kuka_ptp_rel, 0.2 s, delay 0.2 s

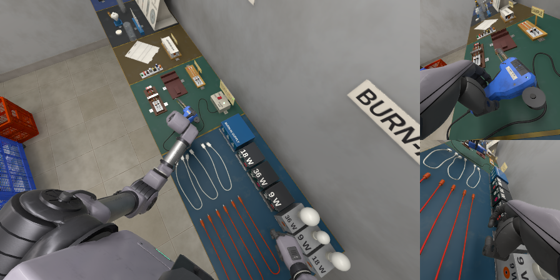R joints -48 31 128 40 -41 -31, 220 -290 93, 4 3 -100, 77 63 5, 10, tips 15 29 109, 22 64 110, 5 44 74, -11 40 66, -27 38 59. L joints 4 4 87 -25 -73 82, 479 375 89, 16 -13 -98, -28 -96 8, 36, tips 16 -24 124, 23 -80 125, 5 -70 126, -13 -69 122, -33 -72 109. Torso joints 598. Base. Camera 208 29 885, 31 19 -93, 52 -85 0

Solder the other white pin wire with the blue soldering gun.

R: PTP_REL {A1 0.07, A2 -0.06, A3 -0.01, A4 0.00, A5 -0.07, A6 -0.03}
R: GRIP(9.8)
L: PTP_REL {A1 1.41, A2 -1.21, A3 -6.46, A4 -4.70, A5 2.57, A6 2.02}
L: GRIP(21.5)
